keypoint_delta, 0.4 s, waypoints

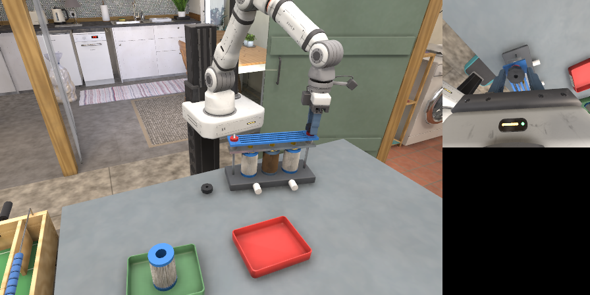R 289 395 795, 0 100 0, -9 0 -100, 46. Camera 583, 0 51 86, 100 0 0

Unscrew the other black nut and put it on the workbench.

R499501500551499470450499532
